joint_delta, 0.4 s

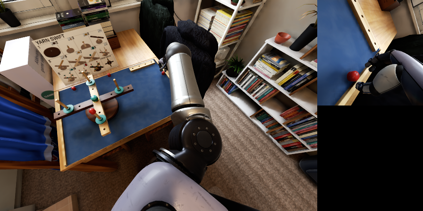R joints 105 47 -18 51 55 -21 -82, 487 -610 61, -5 -17 -98, 96 -28 0, 36, tips 13 15 104, 20 64 106, 5 63 105, -8 34 56. Torso joints 750. Base. Head -52 59. Camera 93 -56 667, 32 -40 -86, -78 -62 0

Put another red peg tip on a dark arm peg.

R401515576435518504484501t500500500i500500500m500500500r500500500 B500500500 E500500
